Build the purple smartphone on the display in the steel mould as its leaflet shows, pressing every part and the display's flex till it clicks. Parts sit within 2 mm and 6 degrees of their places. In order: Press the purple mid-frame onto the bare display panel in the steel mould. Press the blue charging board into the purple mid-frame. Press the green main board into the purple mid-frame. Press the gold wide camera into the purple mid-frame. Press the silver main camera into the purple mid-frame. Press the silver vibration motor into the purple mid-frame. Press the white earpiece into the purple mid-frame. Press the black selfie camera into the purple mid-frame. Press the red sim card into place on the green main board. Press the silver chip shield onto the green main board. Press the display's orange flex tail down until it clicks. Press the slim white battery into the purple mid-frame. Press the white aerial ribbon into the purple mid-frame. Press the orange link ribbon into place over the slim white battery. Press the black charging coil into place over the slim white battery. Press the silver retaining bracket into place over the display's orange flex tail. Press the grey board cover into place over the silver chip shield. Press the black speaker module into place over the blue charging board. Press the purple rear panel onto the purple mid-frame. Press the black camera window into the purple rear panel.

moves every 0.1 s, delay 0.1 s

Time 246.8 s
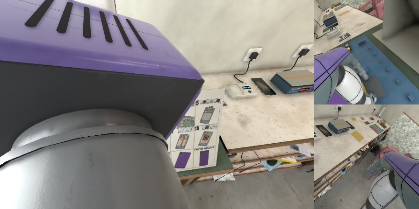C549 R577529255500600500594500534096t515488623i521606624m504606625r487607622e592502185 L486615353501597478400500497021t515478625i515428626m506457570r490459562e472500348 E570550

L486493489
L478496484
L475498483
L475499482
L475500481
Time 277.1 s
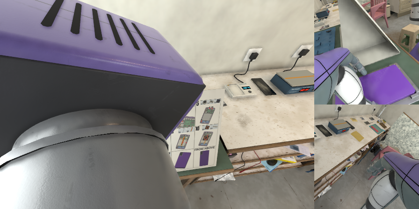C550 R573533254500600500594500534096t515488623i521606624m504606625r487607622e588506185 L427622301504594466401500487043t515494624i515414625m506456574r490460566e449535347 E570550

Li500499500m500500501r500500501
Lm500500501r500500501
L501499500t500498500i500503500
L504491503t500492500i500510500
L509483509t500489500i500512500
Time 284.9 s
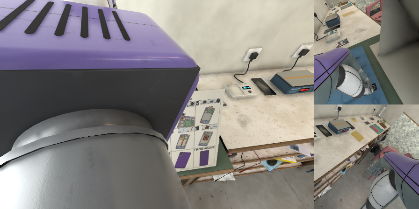C550 R573533254500600500594500534096t515488623i521606624m504606625r487607622e588506185 L494616338504597474401501487000t515460625i517448626m506456569r490459561e465498346 E570550

L460501491500501501500
L460501491
L459501491
L460501491
L460500490
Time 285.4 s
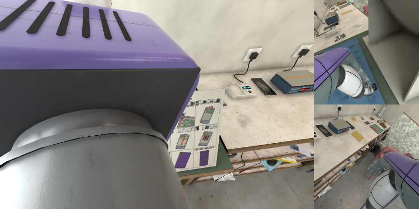C550 R573533254500600500594500534096t515488623i521606624m504606625r487607622e588506185 L471616333503597475401500488000t515460625i517448626m506456569r490459561e463500346 E570550

L459500488
L460500487
L460501486
L461501485
L461501484
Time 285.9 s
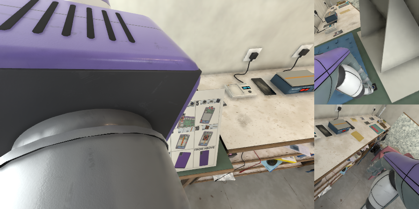C550 R573533254500600500594500534096t515488623i521606624m504606625r487607622e588506185 L449616327503597474401500488000t515460625i517448626m506456569r490459561e458508348 E570550

L462500483
L462500483
L462502483500501500500
L464506484
L468509486
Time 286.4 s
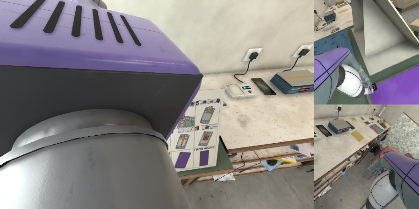C550 R576535253500600500594500535096t515488623i521606624m504606625r487607622e592509183 L431619315504597474401501488000t515460625i517448626m506456569r490459561e455526346 E570550

L480511491
L492512496
L499507499500500501500
L500502500
hold
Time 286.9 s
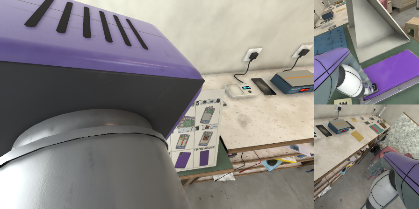C550 R573533254500600500594500534096t515488623i521606624m504606625r487607622e588506185 L419621313503597474401500489000t515460625i517448626m506456569r490459561e448536346 E570550

hold
L500501500
L500502500
L500503500500499500500
hold
L500501500t500497499i500503499m500500501r500500501
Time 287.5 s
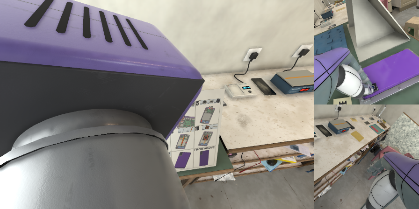C550 R576535253500600500594500535096t515488623i521606624m504606625r487607622e592509183 L422624311503597474401500487000t515460625i517448626m506456569r490459561e451539344 E570550

Lt500501500i499498500m500500503r500501503
Lt500504500i499494500m500500505r500501504
Lr500501504
Lt500504500r500500502
hold
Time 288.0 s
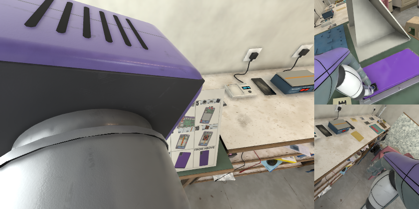C550 R576535253500600500594500535096t515488623i521606624m504606625r487607622e592509183 L422625311503597474401500487000t515462625i516444626m506456574r490460565e451539344 E570550

hold
hold
hold
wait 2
L500499501
hold
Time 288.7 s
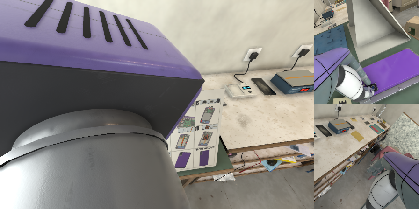C550 R573533254500600500594500534096t515488623i521606624m504606625r487607622e588506185 L418622314503597474401500488000t515465625i516442626m506456574r490460566e448537346 E570550

hold
hold
L499497498499500505500
L498495495499500510500
L497497494499500511500
L496500494498499510500
